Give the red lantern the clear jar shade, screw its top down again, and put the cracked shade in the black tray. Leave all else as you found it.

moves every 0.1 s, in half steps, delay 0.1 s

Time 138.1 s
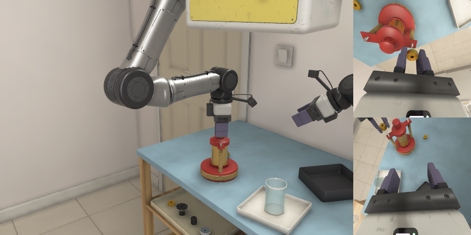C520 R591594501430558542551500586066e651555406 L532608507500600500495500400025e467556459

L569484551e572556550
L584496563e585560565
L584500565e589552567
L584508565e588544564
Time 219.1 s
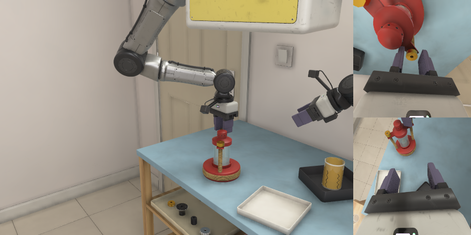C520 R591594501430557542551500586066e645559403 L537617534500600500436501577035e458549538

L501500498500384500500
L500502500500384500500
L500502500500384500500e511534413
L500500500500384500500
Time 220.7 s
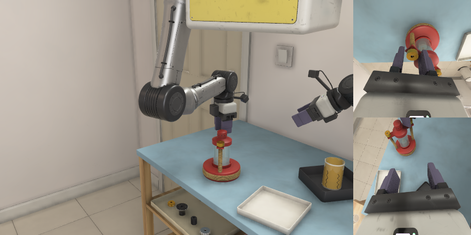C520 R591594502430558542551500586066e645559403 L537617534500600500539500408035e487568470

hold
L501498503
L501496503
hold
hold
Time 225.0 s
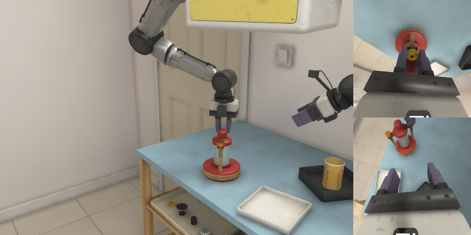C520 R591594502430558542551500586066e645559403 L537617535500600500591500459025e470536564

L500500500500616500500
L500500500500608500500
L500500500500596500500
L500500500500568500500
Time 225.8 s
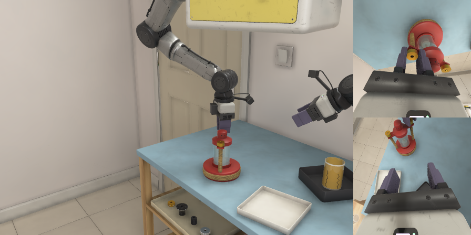C520 R591594501430558542551500586066e645559403 L537617535500600500512500401025e476531571

hold
hold
hold
hold
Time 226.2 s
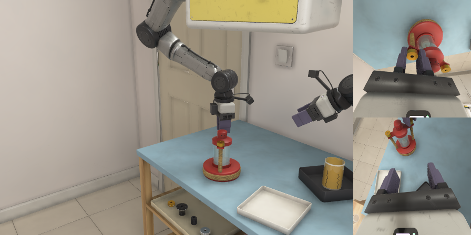C520 R591594501430558542551500586066e645559403 L537617535500600500513500401028e476531571

hold
L500500500500492500500
L500500500500454500500
L500500500500412500500
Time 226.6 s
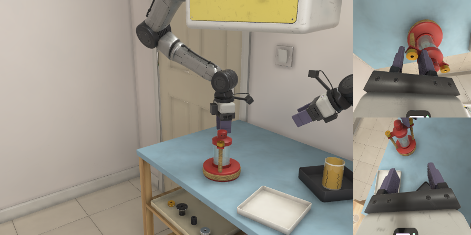C520 R591594501430558542551500586066e645559403 L537617535500600500518500402035e476531571

L498500499500390500500
L500500500500384500500
L499500502500384500500
L500500500500382500500
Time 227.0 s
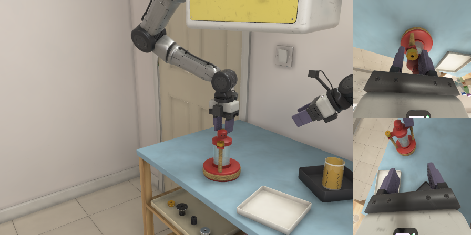C520 R591594501430557542551500586066e645559403 L537617535500600500582500443035e472534566

L500500500502384501500
L500500500502384501500
L500500500500384500500
L500500500500384500500
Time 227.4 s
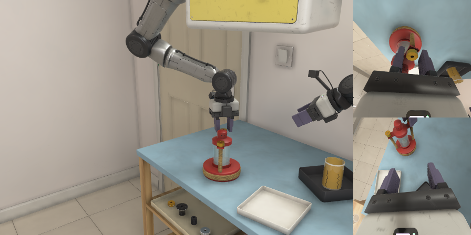C520 R591594501430558542551500586066e645559403 L537617535500600500598500522035e467538561

L500500500500384500500
L500500500500382500500
L500500500500382500500
L501500498500384500500
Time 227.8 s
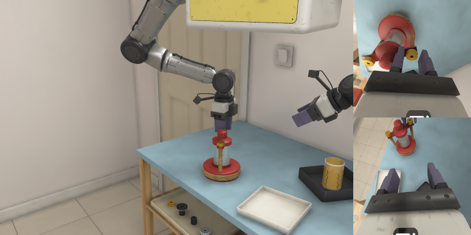C520 R591594501430557542551500586066e645559403 L537617535500600500549500587035e463541554

L500500500502384501500
L500500500502384501500
L500500500500384500500
L500500500500384500500
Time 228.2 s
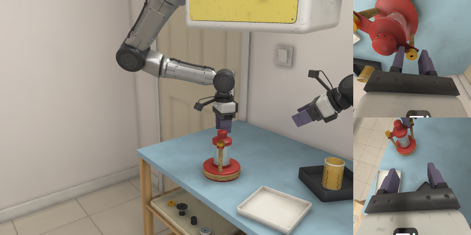C520 R591594501430558542551500586066e645559403 L537617535500600500469500595035e460547544

L500500500500384500500
L501500498500384500500
L501500498500384500500e498532425
L500500500500384500500
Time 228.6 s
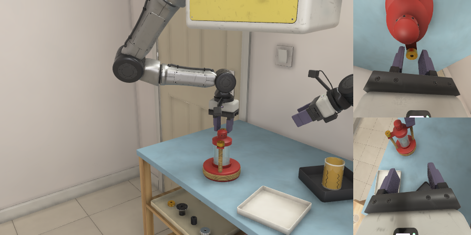C520 R591594501430558542551500586066e645559403 L537617535500600500409500540035e458553530

L500500500502384501500
L500502500500384500500
L501502498500384500500
L500500500500384500500e538532397
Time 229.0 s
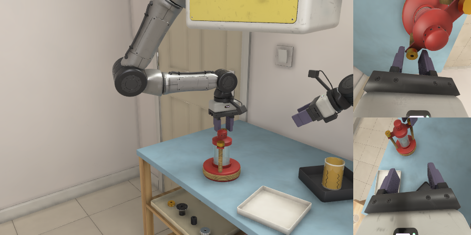C520 R591594501430558542551500586066e645559404 L537617535500600499409500459035e459560512

L500500500502384501500
L502500501502384501500e559524397
L503500499500384500500
L502500501500386500500e577516406
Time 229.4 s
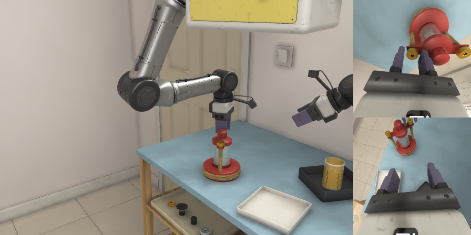C520 R591594501430558542551500586066e645559404 L537617535500600500469500405035e469566490

L500500500499398502500
L500500500501416503500
L502500501502450501500
hold
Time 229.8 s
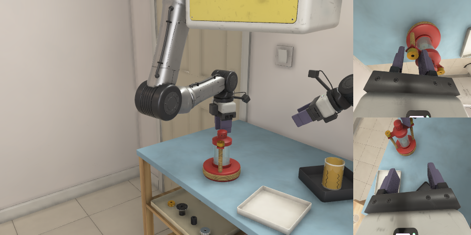C520 R591594501430558542551500586066e645559403 L537617535500600500536500407035e484568473

hold
hold
hold
hold
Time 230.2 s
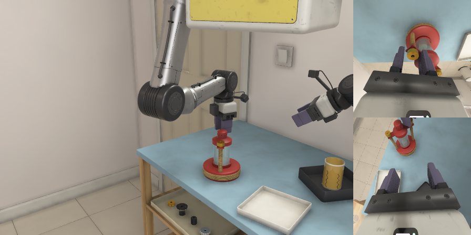C520 R591594501430558542551500586066e645559403 L537617535500600500538500408035e486568471

hold
L500500500500500500492
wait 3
L500500500500500500492
L500500500500500500492
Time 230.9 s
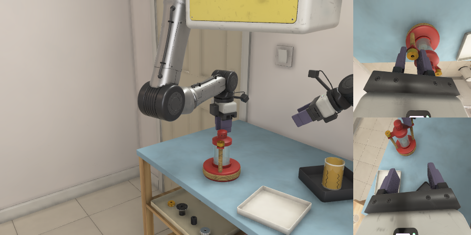C520 R591594501430558542551500586066e645559403 L537617535500600500538500407027e486568471

hold
hold
L500500500500524500492e473500523
L500500500500570500500
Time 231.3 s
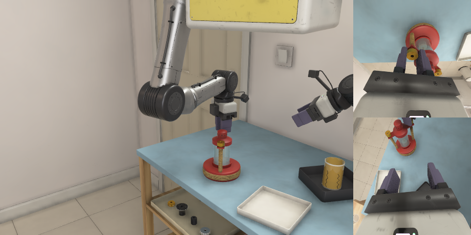C520 R591594501430558542551500586066e645559403 L537617535500600500538500407025e486568471

L499500502500604500500e416492583
L499500502500616500500
L500500500500618500500e424480605
L500500500500618500500
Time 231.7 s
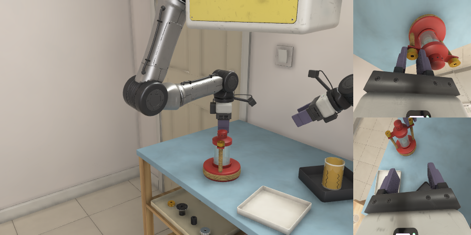C520 R591594501430557542551500586066e645559403 L537617535500600500477500403025e472567485

L500500500500618500500
L500500500500618500500e456468610
L498500499500618500500
L498500499500616500500
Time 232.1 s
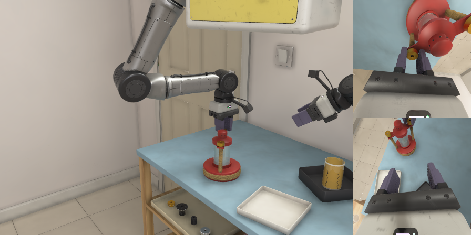C520 R591594502430557542551500586066e645559403 L537617535500600500412500452025e461562507

L498500499500616500500
L499500497500616500500
L499500497500618500500
L499498497500618500500
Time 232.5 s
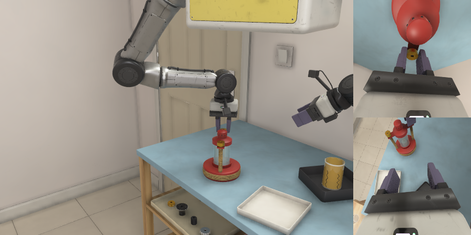C520 R591594502430557542551500586066e645559403 L537617535500600500405500532025e457554527

L498498499499616502500
L500500500499616502500
L502500501500616500500
L502500501500616500500
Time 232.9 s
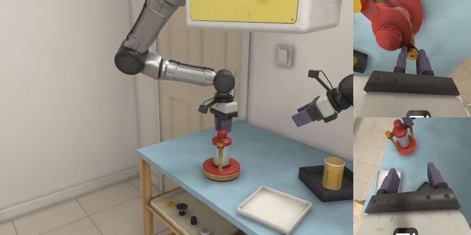C520 R591594502430557542551500586066e645559403 L537617535500600500461500592025e459548542

L502500501500616500500
L502498501500616500500
L502498501500618500500
L502498501500618500500
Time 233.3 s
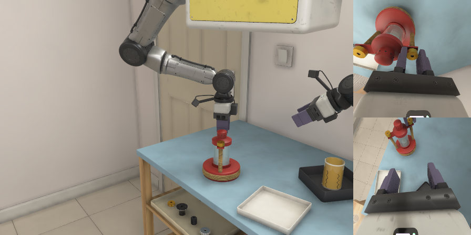C520 R591594501430558542551500586066e645559403 L537617535500600500541500591025e463543552

L502500501500616500500
L502500501500616500500
L502500501500616500500
L502498501500616500500
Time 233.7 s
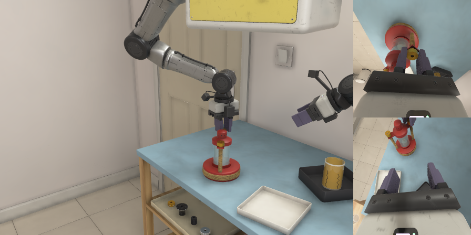C520 R591594501430557542551500586066e645559403 L537617535500600500595500530025e467538559

L502498501500616500500
L502500501500618500500
L500500500500618500500
L500498500500616500500
